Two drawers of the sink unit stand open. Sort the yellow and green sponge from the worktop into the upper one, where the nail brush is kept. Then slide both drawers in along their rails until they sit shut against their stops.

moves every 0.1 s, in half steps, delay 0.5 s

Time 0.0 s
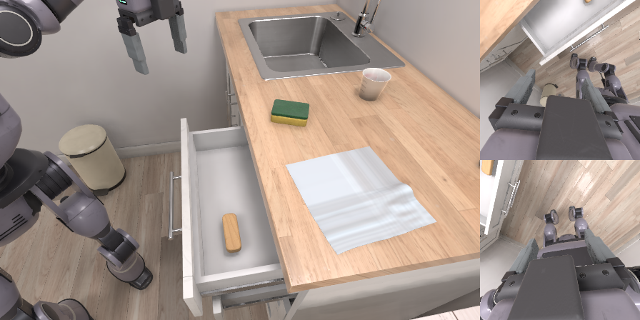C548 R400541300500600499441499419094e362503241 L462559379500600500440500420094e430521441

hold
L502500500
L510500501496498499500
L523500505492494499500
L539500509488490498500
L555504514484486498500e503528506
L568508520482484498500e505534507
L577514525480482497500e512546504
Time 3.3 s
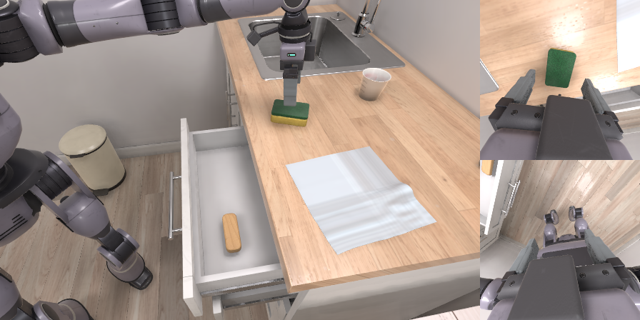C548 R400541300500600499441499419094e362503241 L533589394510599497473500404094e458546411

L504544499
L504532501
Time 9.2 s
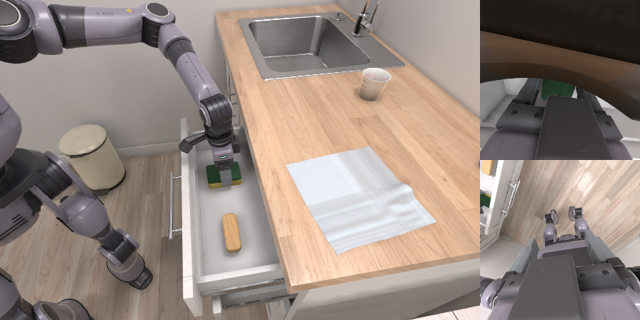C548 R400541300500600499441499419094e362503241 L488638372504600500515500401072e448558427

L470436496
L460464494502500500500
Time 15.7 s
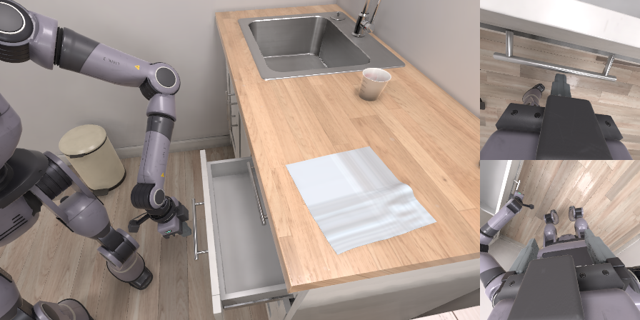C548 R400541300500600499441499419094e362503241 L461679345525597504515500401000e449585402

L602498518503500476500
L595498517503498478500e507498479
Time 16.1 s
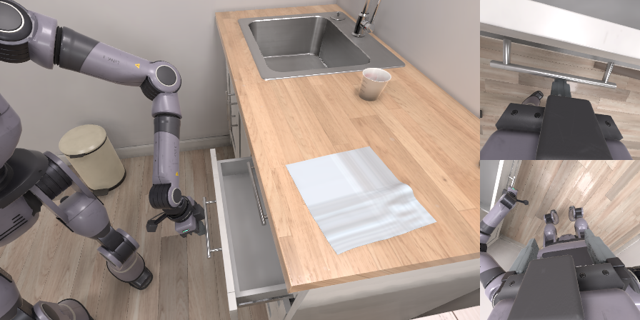C548 R400541300500600499441499419094e362503241 L477679347535594505515500401000e450584401

L545496508501500492500
L532496504
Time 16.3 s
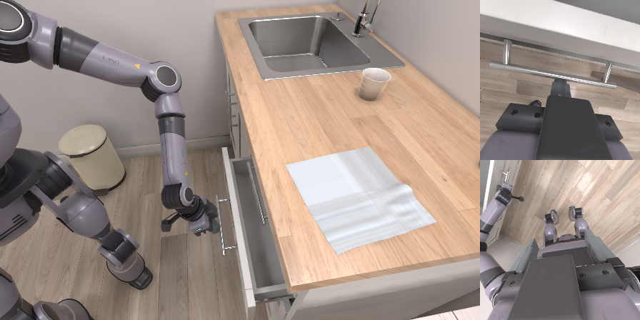C548 R400541300500600499441499419094e362503241 L486679348541591506515500401000e450584399

L528496504
L522498503
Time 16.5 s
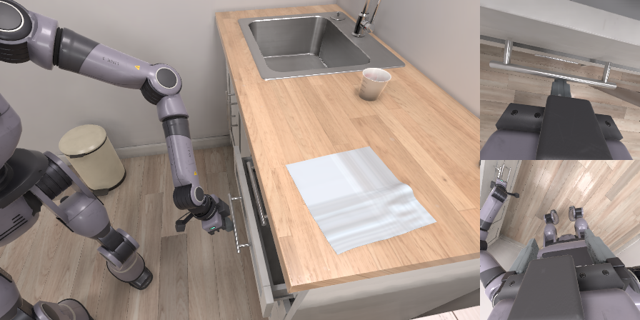C548 R400541300500600499441499419094e362503241 L496680350548588507515500401000e451584396

L514502502
L514500502
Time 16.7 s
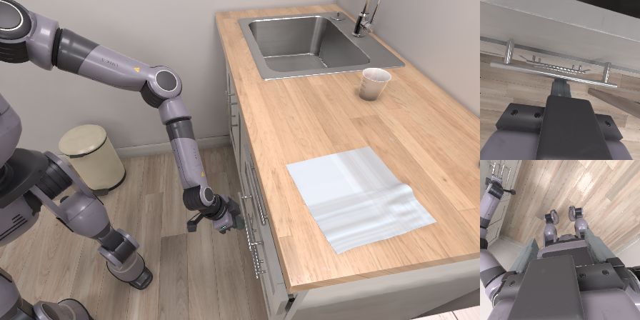C548 R400541300500600499441499419094e362503241 L503680351552585508515500401000e451584395

hold
hold
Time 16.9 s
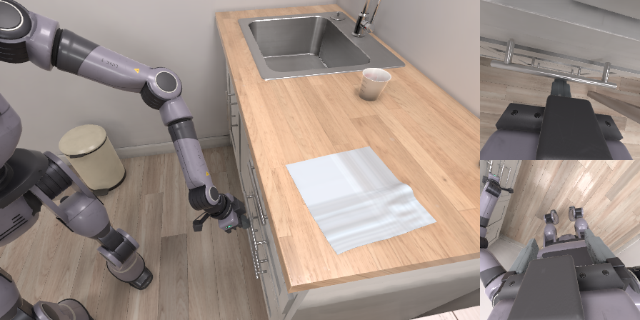C548 R400541300500600499441499419094e362503241 L507679352552585508515500401000e451584394

L498498502
L482496500500500498512
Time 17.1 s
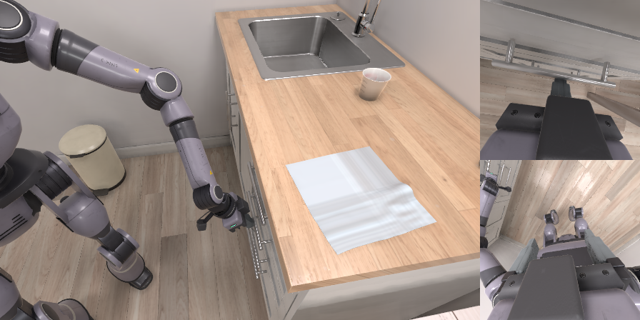C548 R400541300500600499441499419094e362503241 L507679352552585508515500401000e451584393

L450490493
L427484488500500500540
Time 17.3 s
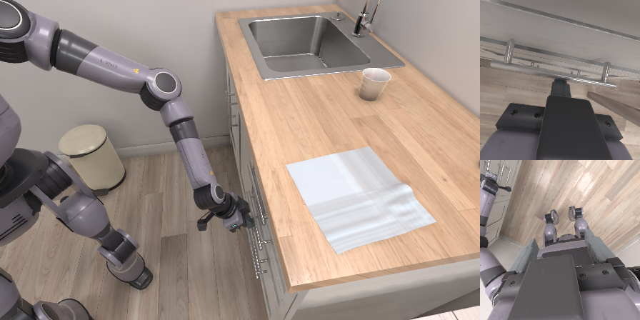C548 R400541300500600499441499419094e362503241 L507679351552585508515500401000e451585393

L419470487500500500540
L417458486500500500540e502484529
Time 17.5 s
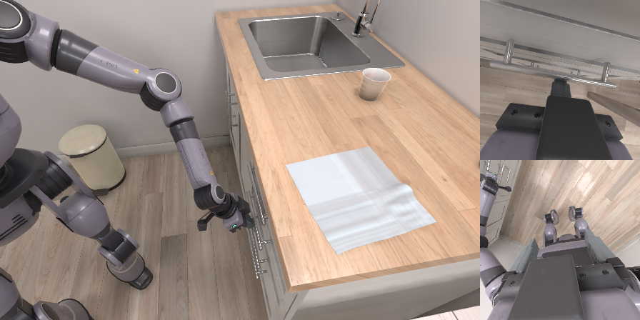C548 R400541300500600499441499419094e362503241 L507680351552585508515500401000e451585394

L427458488500500500540e503484521
L443466492500500500540
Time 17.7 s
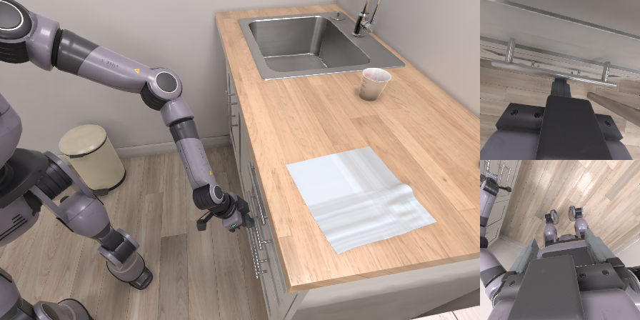C548 R400541300500600499441499419094e362503241 L502678351552585508515500401000e451584396

L462480497502500500526
L478488497
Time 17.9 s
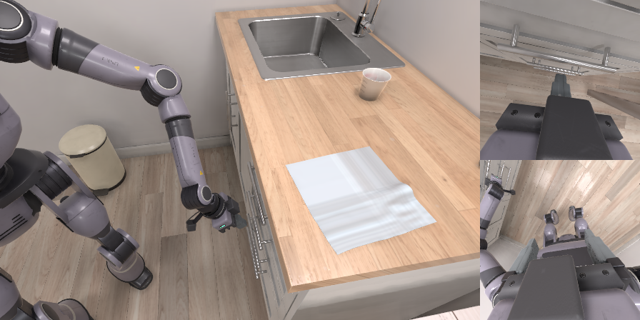C548 R400541300500600499441499419094e362503241 L493675350552585508515500401028e450583400

hold
L498498500
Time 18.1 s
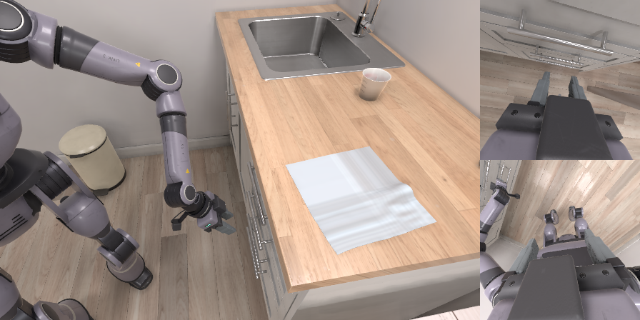C548 R400541300500600499441499419094e362503241 L486671348553585507515499401055e451581403

L500500500
hold
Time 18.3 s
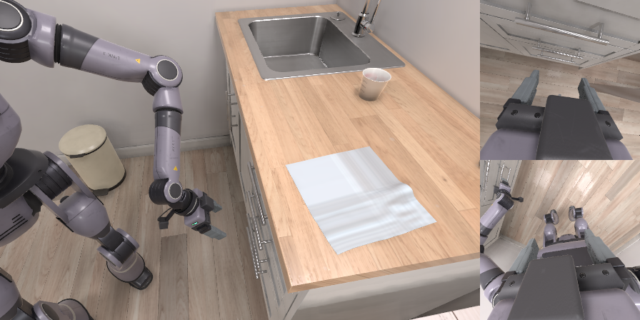C548 R400541300500600499441499419094e362503241 L480667348553585508515500401094e451581404

hold
hold
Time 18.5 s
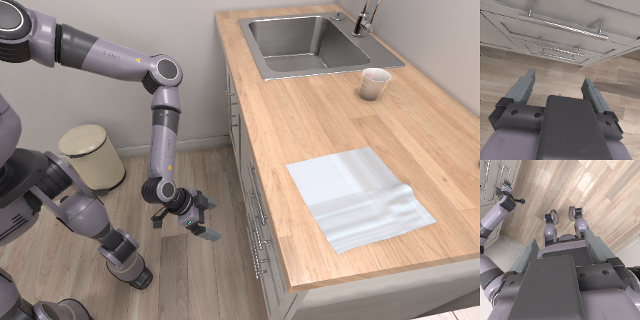C548 R400541300500600499441499419094e362503241 L479667347553585508515500401094e451581404

hold
hold
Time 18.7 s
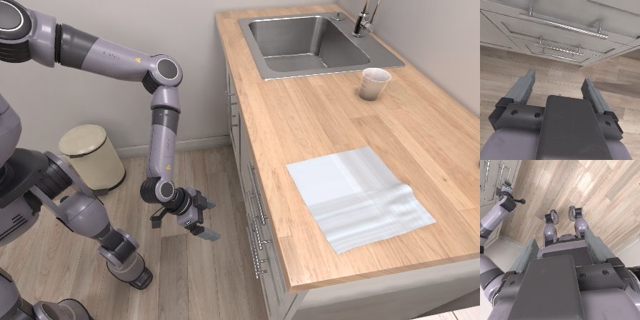C548 R400541300500600499441499419094e362503241 L479667347552585508515500401094e451581404

hold
hold
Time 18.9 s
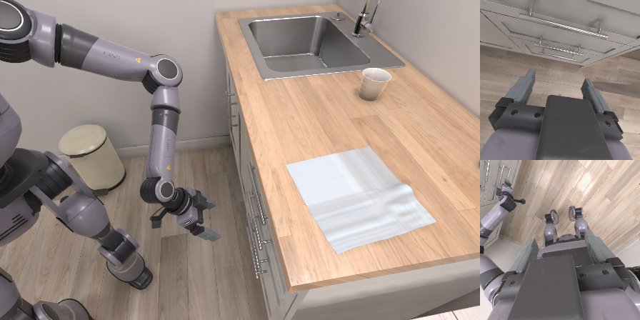C548 R400541300500600499441499419094e362503241 L479667347552585508515500401094e451581404

hold
hold
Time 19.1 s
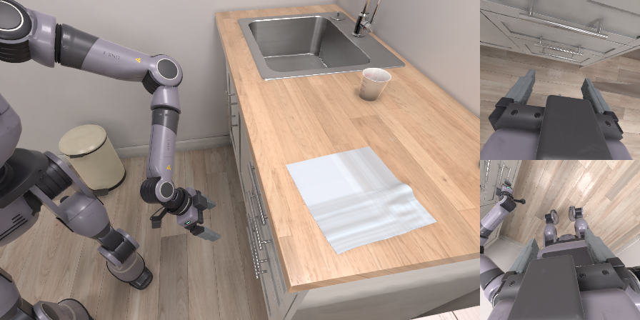C548 R400541300500600499441499419094e362503241 L479667347552585508515500401094e451581404

hold
hold
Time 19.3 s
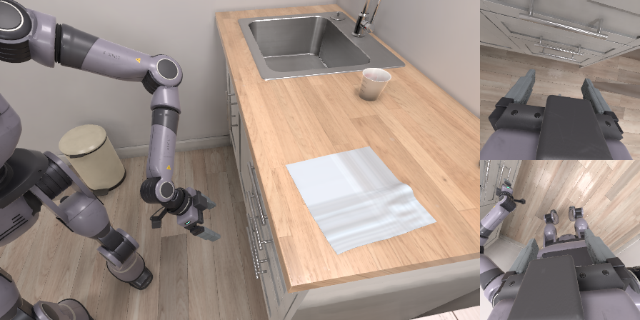C548 R400541300500600499441499419094e362503241 L479667347552585508515500401094e451581404

done
